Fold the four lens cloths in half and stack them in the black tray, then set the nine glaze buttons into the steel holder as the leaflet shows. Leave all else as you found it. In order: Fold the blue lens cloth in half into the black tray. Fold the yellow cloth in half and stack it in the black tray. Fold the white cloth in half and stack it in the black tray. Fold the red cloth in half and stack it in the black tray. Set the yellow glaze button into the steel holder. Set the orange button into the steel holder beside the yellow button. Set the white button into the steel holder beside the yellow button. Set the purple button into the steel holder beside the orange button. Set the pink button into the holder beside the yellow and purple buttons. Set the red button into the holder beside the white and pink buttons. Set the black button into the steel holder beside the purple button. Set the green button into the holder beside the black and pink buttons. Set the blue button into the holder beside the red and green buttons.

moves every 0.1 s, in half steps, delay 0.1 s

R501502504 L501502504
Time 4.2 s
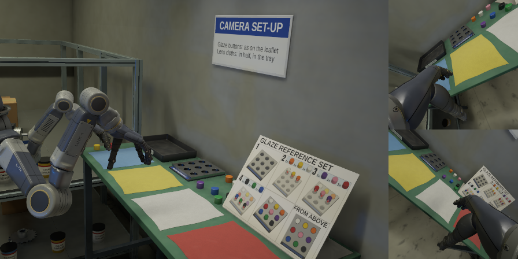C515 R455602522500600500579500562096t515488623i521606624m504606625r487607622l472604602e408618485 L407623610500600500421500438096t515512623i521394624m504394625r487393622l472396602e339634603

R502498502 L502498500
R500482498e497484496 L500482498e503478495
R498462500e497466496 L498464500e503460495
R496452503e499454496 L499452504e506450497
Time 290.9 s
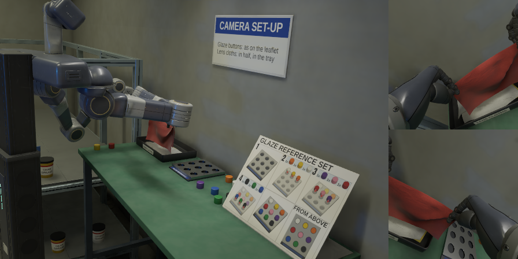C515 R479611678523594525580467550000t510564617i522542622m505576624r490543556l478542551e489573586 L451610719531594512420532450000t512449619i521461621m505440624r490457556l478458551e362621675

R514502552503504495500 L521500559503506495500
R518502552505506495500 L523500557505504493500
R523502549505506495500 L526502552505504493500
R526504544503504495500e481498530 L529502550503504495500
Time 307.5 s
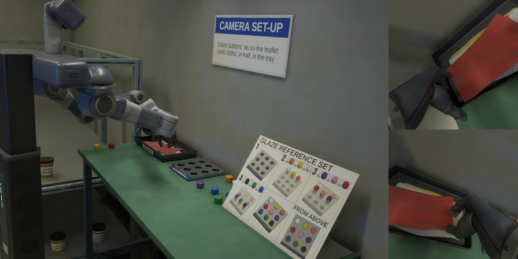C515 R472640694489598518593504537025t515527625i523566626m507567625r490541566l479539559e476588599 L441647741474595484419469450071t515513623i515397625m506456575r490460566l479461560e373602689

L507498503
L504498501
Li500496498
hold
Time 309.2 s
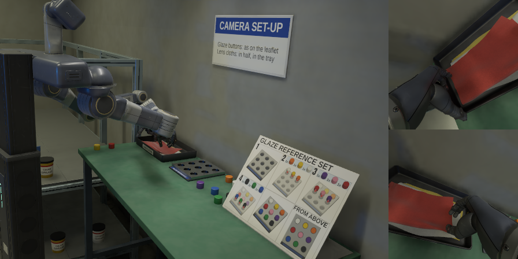C515 R472640694489598518593504537025t515527625i523566626m507567625r490541566l479539559e476588599 L444647743474595484419469450070t515513623i515399625m506456575r490460566l479461560e377599690

L509498503i500495498
L506498501i500496498
L502496498i500497499
L500490498
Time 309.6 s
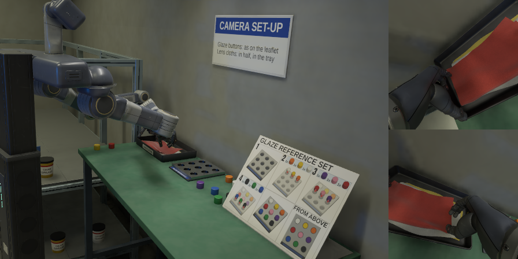C515 R472640694489598518593504537025t515527625i523566626m507567625r490541566l479539559e476588599 L446647744474595484419469450071t515513623i515397624m506456575r490460566l479461560e379597690

L498482498i500497499
L497478496i500499500
L497476494502500498500i500501500
L496474491503500495500
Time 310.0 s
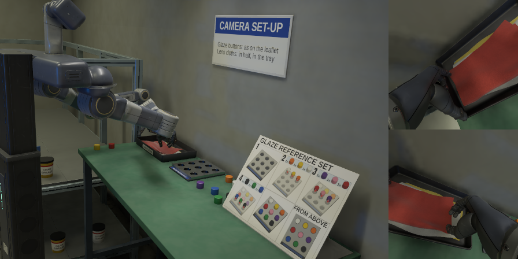C515 R472640694489598518593504537025t515527625i523566626m507567625r490541566l479539559e476588599 L446644744474595484419470450073t515513623i515394623m506456575r490460566l479461560e378597690

L493466485503500493500
L492458479504500491500
L487454474508500488500e467522500
L484458470508500488500
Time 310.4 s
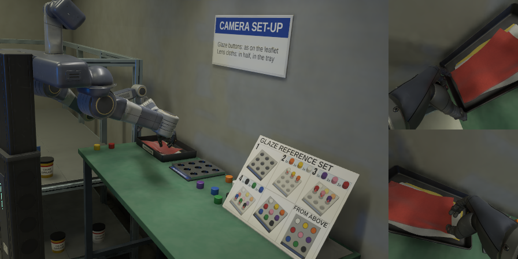C515 R472640694489598518593504537025t515527625i523566626m507567625r490541566l479539559e476588599 L445636741480597488417477449072t515513623i515395623m506456575r490460566l479461560e372602690

L482462467508500488500
L481464463506500489500
L484472468504500491500
L490482477503500493500
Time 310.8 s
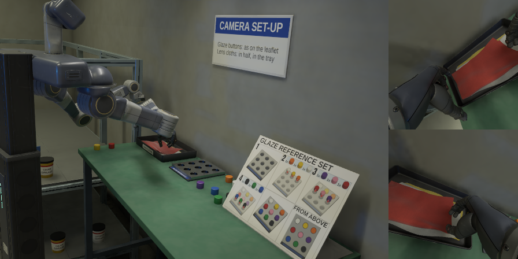C515 R472640694489598518593504537025t515527625i523566626m507567625r490541566l479539559e476588599 L441628735489599494416487448072t515513623i515394623m506456575r490460566l479461560e365608687

L496492487
hold
hold
L500498498500500500500
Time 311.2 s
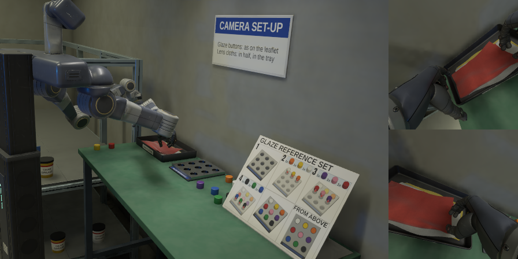C515 R472640694489598518593504537025t515527625i523566626m507567625r490541566l479539559e476588599 L440627733491599494415489448072t515513623i515394623m506456575r490460566l479461560e364609686

hold
hold
R502498498500498500500t500497500i500503500m500503500
R504494501498498500500i500504500
R509492503494496501500t500494500i500506500m500505500
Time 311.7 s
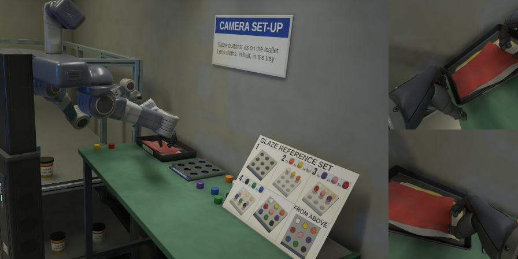C515 R473640695489598517592504538029t515525625i523569626m507569625r490541566l479539559e476588600 L440627733491599494415490448072t515513623i515394623m506456575r490460566l479461560e364609686

R511490504490494502500t500497500i500503500m500502500
R514490508490494502500t500494500i500506500m500506500
R516490507490494502500t500497500i500502500m500503500
R515494505488492502500t500493500i500506500m500507500
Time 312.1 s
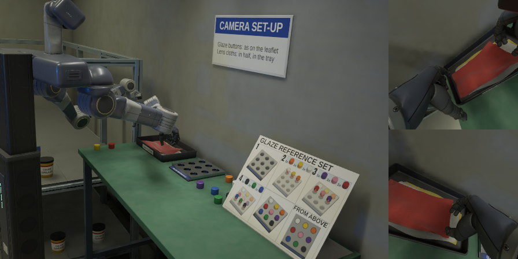C515 R475638696487599509590509542040t515519625i523575626m507575625r490541566l479539559e475585603 L440627733491599494415490448072t515513623i515394623m506456575r490460566l479461560e364609686

R515494505488492502500t500497500i500502500m500502500e491476520
R516496507490494502500t500493500i500507500m500507500e488480523
R516496507490494502500t500498500i500503500m500502500
R518498507489494504500t500493500i500507500m500507500
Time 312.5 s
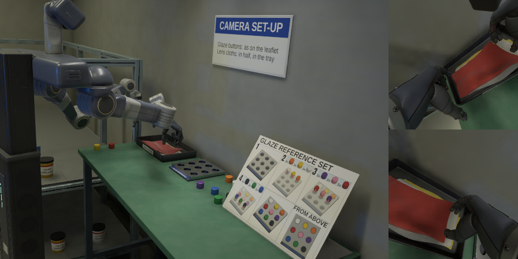C515 R479638698484599499588514546052t515513625i523580626m507581625r490541566l479539559e473581607 L440627733491599494415490448072t515513623i515394623m506456575r490460566l479461560e364610687

R520500509488494502500t500497500i500503500m500503500
R520502509488494502500t500492500i500507500m500507500
R520506509488494502500t500496500i500503500m500503500
R520508509488494502500t500493500i500507500m500507500
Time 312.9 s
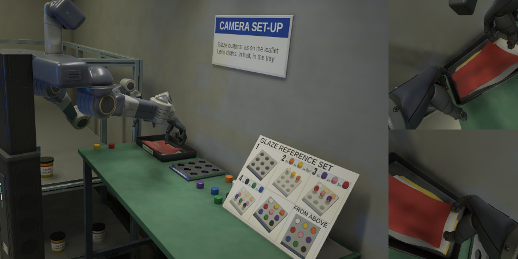C515 R483638700482598489585521548065t515507625i523587626m507587625r490541566l479539559e466578613 L440627733491599494415490448072t515513623i515394623m506456575r490460566l479461560e364610687

R515510505490496502500
R509512503492496501500t500495500i500505500m500506500
R504514497494496499500
R501514494
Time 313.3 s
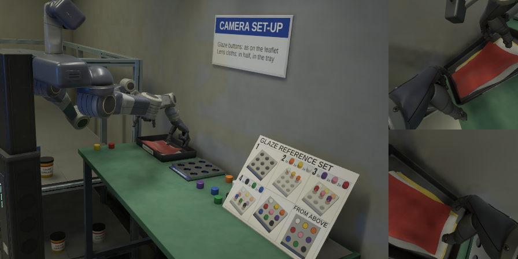C515 R486641701481596481583526549076t515501625i523592626m507593625r490541566l479539559e456575620 L440627733491599494415490448072t515513623i515394623m506456575r490460566l479461560e364610687

R501514492
R499508492500500500500
hold
hold
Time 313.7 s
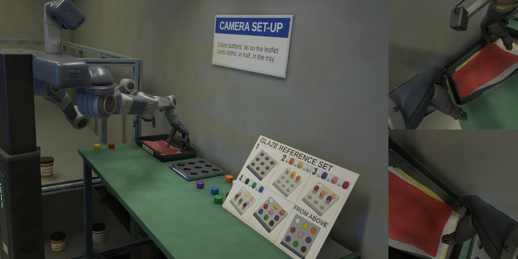C515 R486644701482596481583526549077t514501625i523593626m507594625r490541566l479539559e454576621 L440627733491599494415490448072t515513623i515394623m506456575r490460566l479461560e364610687

hold
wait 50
Li501500501m500501503
Li504500501m500499518
Li507500501m499480540
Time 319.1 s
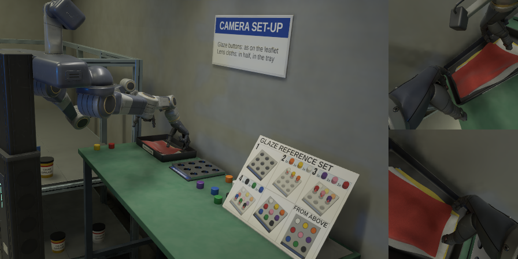C515 R486644701482596481583526549077t514501625i523593626m507594625r490541566l479539559e454576621 L440627733491599494415490448072t515513623i516394624m506457577r490460566l479461560e364610687

Li507500500m500446544
Lm501447529
Lm502465509
Li501497499m501484500
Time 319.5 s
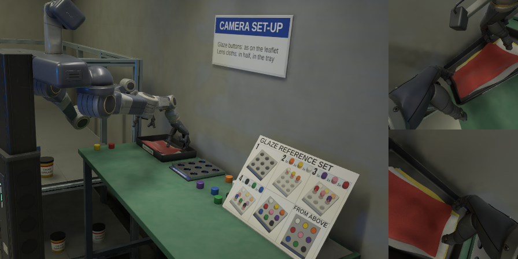C515 R486644701482596481583526549077t514501625i523593626m507594625r490541566l479539559e454576621 L440627733491599494415490448096t515513623i523398625m506406625r490460566l479461560e364610687

Lm500490500
Rt501499500i500502500m500499500 Lt500496502i500498500m500498500
R499488494502500500500t501502500i500501500m500498500 L495498495500498500500t500498501i500498500m500499500
R497476494506500497500t501512501i500495501m499493500r500500498l500500498 L486498492502496498500t500496501i500501500
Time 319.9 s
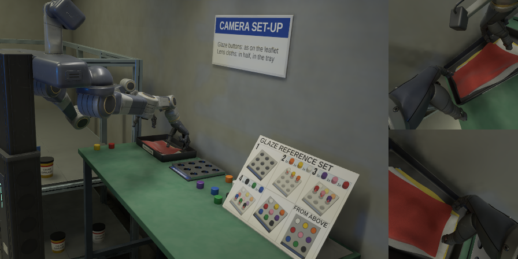C515 R486643701482596481583526549078t515500625i524594626m507593625r490541566l479539559e455576620 L440627733491599494415490448096t515511623i524396625m506396625r490460566l479461560e364610686

R496464487509500492500t500503500i500498500m500497500r500500501l501500500 L475498488504492497500t500497501i500504501m500502500
R492456477512500490500i500499499m500499500l500500501 L465498484503488495500t500490502i500507501m500507500r500500498l500500498
R490452465514502489500t499499499m500499500e572498446 L458498481503486495500t500496500i500500499m500505500r499500500l500501500
R488456447512504488500i500498499 L453498478503484495500r500500501l500500501
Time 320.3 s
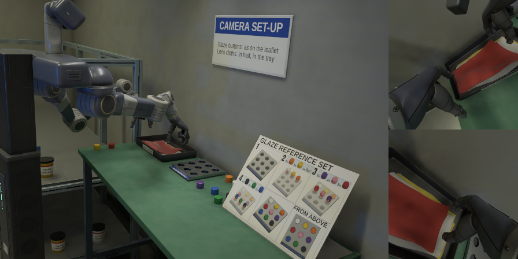C515 R485635699488599488585516551070t515505625i524591626m506589625r490541566l479539560e471577610 L434627731495600496419493442086t515504625i523405627m506401625r490460565l479461559e359616682

R487460429510504488500t500503500i500496500m500496500 L451500478503482495500t500499499i501495498m500504500r500500501l500500501
R491466416510504488500t500502500i500495500 L451500478503482495500i501495498
R494476412510504490500t501509500i500496501m500496500r500500499l501500499 L451500476505482495500t500495500i501502498m500505500
R494488414507502493500t500501500i500498500m500498500l501500500 L451500474505482495500t500497500i500500498m500501500
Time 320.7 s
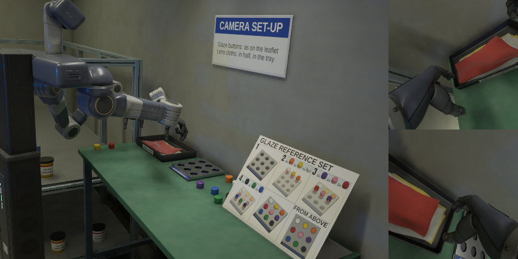C515 R484628684498600498587503548063t515508625i523587625m506586625r490541566l478539560e484579593 L424627726499600498427498431082t515502624i524405627m506405625r490460566l479461560e353623674

R493496418503500495500t500505500i500496500m500496500l500500499e533508435 L451500474503482495500t500489501i500498499m500505500r500500499l500500499
R494498420502500498500t500513498i500491499m500491498r500500498l500500498e529504436 L453502476503482495500t500498500i500495499m500502500r499500500l501500500
R496498421502500498500t500501500i500497500m500498500r500499500l500500501 L453502476504482497500t500496500i500507500m500505500r500500501
R496500421l500500501 L453502474502482498500t500498499i500510499m500505500r500500501
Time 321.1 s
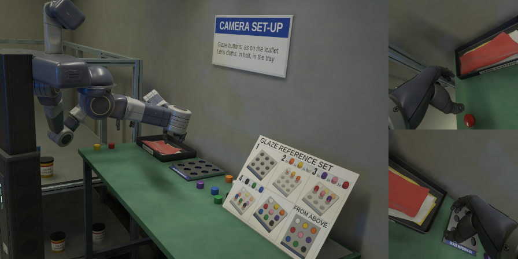C515 R483626666502600502588498547046t515518624i523580625m506578624r490541565l479539558e491581578 L413627722503600502438503422074t515495625i524403626m506409625r490460566l479461559e348629664

R498500421500498500500t500494501i500501500m500503501 L452504472500482498500i500510500m500505500
R498500419t500498500r500500501 L450506470500482498500t500497500i500503500m500504500
R498500419502500498500t500502500m500499500e511504427 L448508471500482498500t499496500i500505500m500505500
R498500419t500507499i500497500m500496499r500501499l500500499e507500428 L448510471500482498500t500487499i500506499m500506499r500500498l500500499
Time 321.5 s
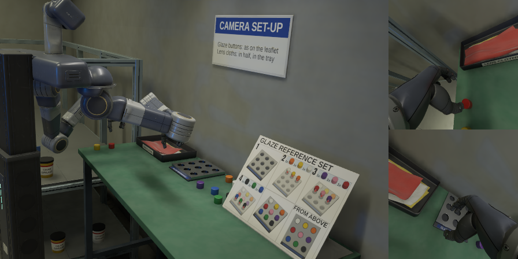C515 R482627649502600503588497548053t515513625i523580625m506581625r490540566l479539560e494583562 L403629716505600503449505414062t515492624i524414626m506415625r490460566l479461560e346634653

R499498419502500498500t500502500i500499500m500499500r500501500l501500500e503502424 L450512470500480498500t500499500i500500499m500501500r500500499l499500500
R499498417t500509499i500495500m500496499r500500499l500500499e498504419 L452514472500480498500t500497500i500502500m500502500l499500500
R499500417500500498500t500499500i500499500m500499500r500500501l500500501e493502416 L457516475500482500500t500490499i500507500m500507499r500500498l500499498
R499500417502500498500e486498411 L459518477500482500500t500500501i500501500m500501500r500500501l501500500
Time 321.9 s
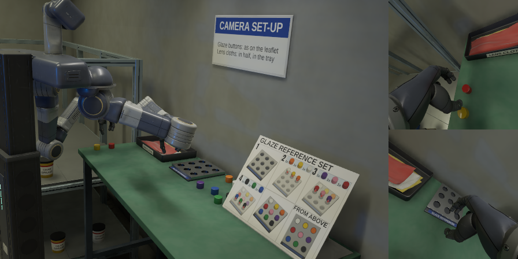C515 R482626631504600504588494548042t515520624i523577625m506577625r490540565l479539559e493584544 L392632710507600504463506407052t515486624i524418625m506419625r490460565l478461559e346637638

R499500419t500497500i501500500m500500501 L464520478500482498500t501490499i500506500m500505500r500500499l501500499
R500498423500500498500i500499500 L470522483500482498500t500503500i500501500m500500501r500500502l500500501
R500498433500500498500t500501500l500500499 L479522487500486498500t500500499i500501500r500500501l500500501
R501500449m500499500 L486522492t499504500i500501500m500501500
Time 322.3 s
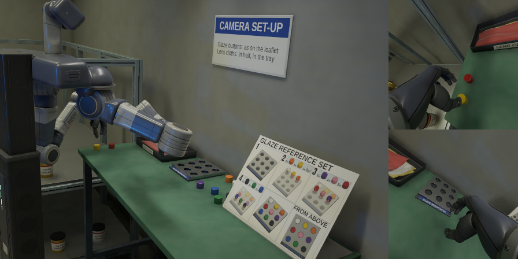C515 R482626614506600506587492548045t515517624i524577625m506577625r490540566l478539560e488583525 L385636706507600504475506403041t516480624i524423625m506423625r490460565l479461559e347637625

R500500467 L493518497500498500500i500501500m500501500
R499500486500500500500 L496510499t500501501
hold
R498498500 L498500500
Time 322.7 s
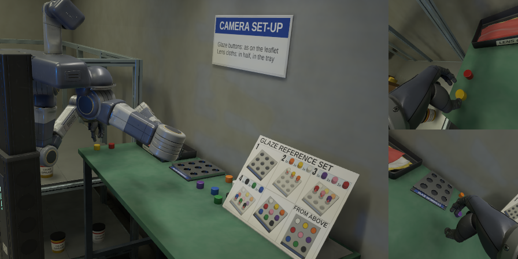C515 R483627608506600506587492548043t515518624i523576625m506576625r490540566l478539559e485583519 L384639705508600504477506403044t515482624i524424625m506424625r490460566l479461560e348637622

Rt500499500
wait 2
R496500501 L498500500
L498500502
hold
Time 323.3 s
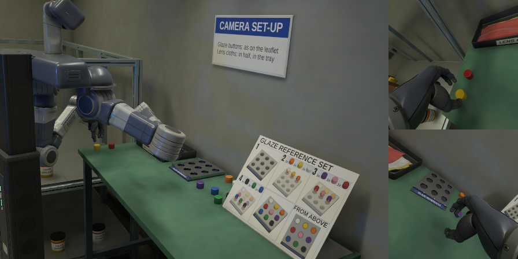C515 R483627608506600506587492548044t515517624i523576625m506576625r490540566l478539559e485583519 L384639705508600504477506403044t515482625i524424625m506424625r490460566l479461560e348637622

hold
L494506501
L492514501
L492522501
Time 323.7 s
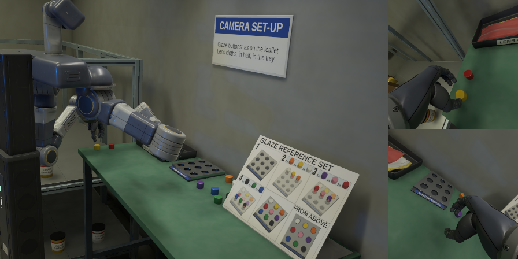C515 R483627608506600506587492548044t515517624i523576625m506576625r490540566l478539559e485583519 L384640706508600504477506403044t515482625i524424625m506424625r490460566l479461560e348637621

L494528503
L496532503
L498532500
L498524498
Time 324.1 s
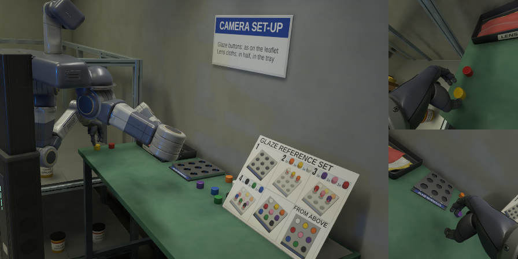C515 R483627608506600506587492548044t515517624i523576625m506576625r490540566l478539559e485583519 L383647706508600504477506403044t515482625i524424625m506424625r490460566l479461560e349636616

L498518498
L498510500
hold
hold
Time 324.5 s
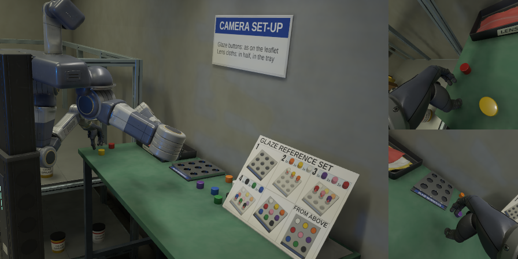C515 R483627608506600506587492548044t515517624i523576625m506576625r490540566l478539559e485583519 L383650706508600504477506403044t515483625i524424625m506424625r490460566l479461560e349635614

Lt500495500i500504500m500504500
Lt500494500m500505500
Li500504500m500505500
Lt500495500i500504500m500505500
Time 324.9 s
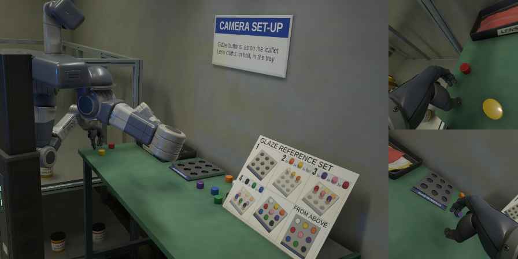C515 R483627608506600506587492548044t515517624i523576625m506576625r490540566l478539559e485583519 L383650706508600504477506403034t515477625i524428625m506428625r490460566l479461560e349635614

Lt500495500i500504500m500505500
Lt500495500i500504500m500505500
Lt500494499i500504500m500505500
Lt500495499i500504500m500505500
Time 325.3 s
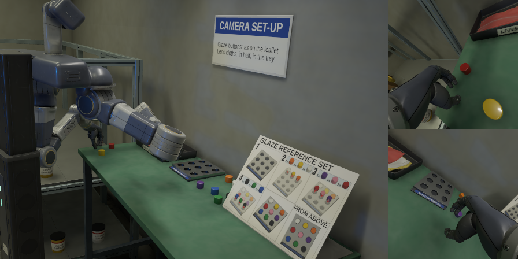C515 R483627608506600506587492548044t515517624i523576625m506576625r490540566l478539559e485583519 L383650706508600504477506403023t515472625i524433625m506435625r490460566l479461560e349635614

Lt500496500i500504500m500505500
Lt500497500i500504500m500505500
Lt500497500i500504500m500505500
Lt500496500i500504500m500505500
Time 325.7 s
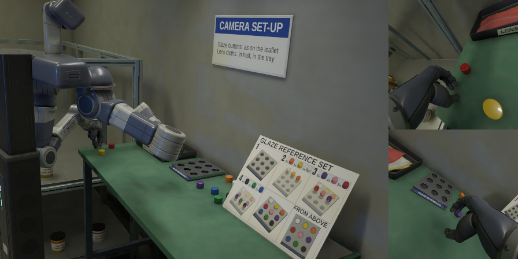C515 R483627608506600506587492548044t515517624i523576625m506576625r490540566l478539559e485583519 L383650706508600504477506403013t515467624i524438625m506441625r490460566l479461560e349635614

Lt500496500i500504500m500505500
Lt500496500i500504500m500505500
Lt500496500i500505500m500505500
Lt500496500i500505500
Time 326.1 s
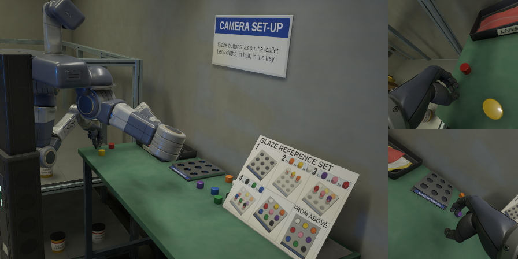C515 R483627608506600506587492548044t515517624i523576625m506576625r490540566l478539559e485583519 L383650706508600504477506403002t516462624i524443625m506447626r490460566l479461560e349635614

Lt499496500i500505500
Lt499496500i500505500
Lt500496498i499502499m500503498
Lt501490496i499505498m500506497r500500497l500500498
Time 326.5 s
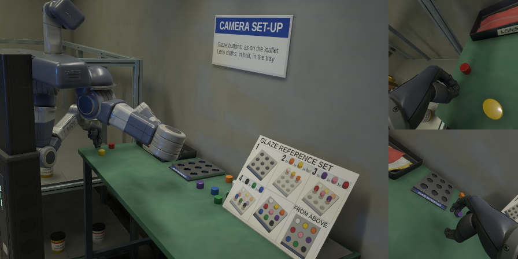C515 R483627608506600506587492548044t515517624i523576625m506576625r490540566l478539559e485583519 L383650706508600504477506403000t515459624i524448625m506449625r490460566l479461560e349635614

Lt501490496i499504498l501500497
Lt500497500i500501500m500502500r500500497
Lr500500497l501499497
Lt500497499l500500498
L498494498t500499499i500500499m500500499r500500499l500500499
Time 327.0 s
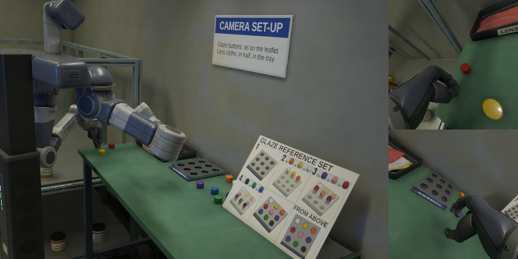C515 R483627608506600506587492548044t515517624i523576625m506576625r490540566l478539559e485583519 L383650706508600504477506403000t515458624i524448625m506450626r490460562l479460556e349635614

L498488498t500502500i500498500m500497499r500500502l500500502
L499482496t500508500i501492500m500490499l500500502
L503478491t500505500i500496500m500494500r500500502
L504478487500500502500t500510500i500491500m500490500r500500502l500500502
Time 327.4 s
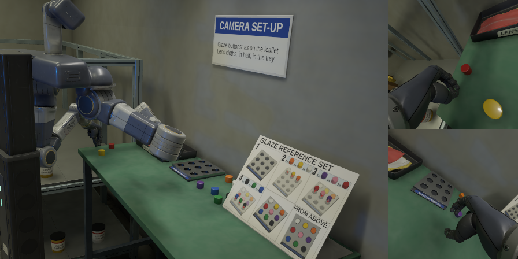C515 R483627608506600506587492548044t515517624i523576625m506576625r490540566l478539559e485583519 L383647706508600504477506403004t515462624i524444625m506444625r490460563l479461557e349636615

L505482485t500505500i500496500m500496500r500500502
L507484482t500508500i500492500m500492500r500500502l500500502
L508488478t500504500i500496500m500496500
L512490475t500507500i500493500m500493500
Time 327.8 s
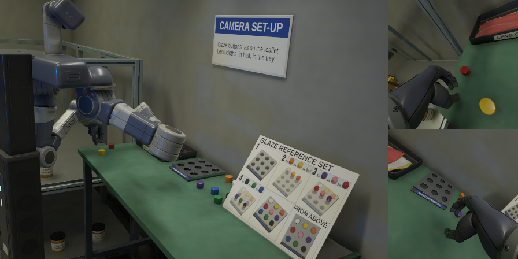C515 R483627608506600506587492548044t515517624i523576625m506576625r490540566l478539559e485583519 L385643702507600505477506403020t515470624i524436625m506436625r490460565l478461559e348636614

L513492473t500504500i500496500m500496500e505494481
L513494471t500507500i500493500m500494500e504494477
L511496474
L507496484
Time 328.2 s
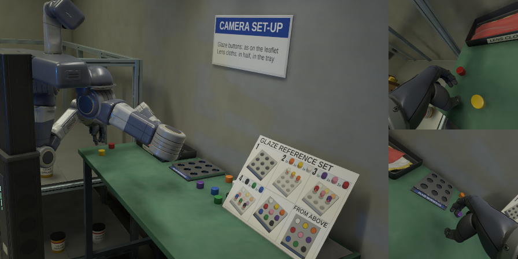C515 R483627608506600506587492548044t515517624i523576625m506576625r490540566l478539559e485583519 L388642696507600505477506403033t515477624i524429625m507429625r490460566l478461559e349634610

Le491502504
Le487502506
L499502496t500504500i500497500m500496500
L505502485
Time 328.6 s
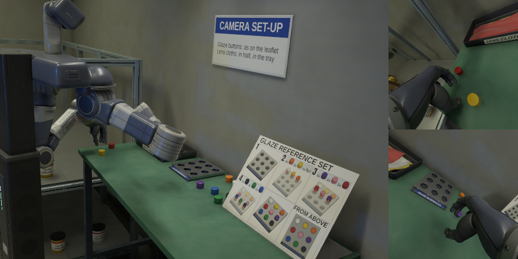C515 R483627608506600506587492548044t515517624i523576625m506576625r490540566l478539559e485583519 L389641695507600505477506403037t515479624i524427625m507427625r490460566l478461559e347634610

L511500474e489496484
L515502471e487496482
L513504473e489496482
L510504478
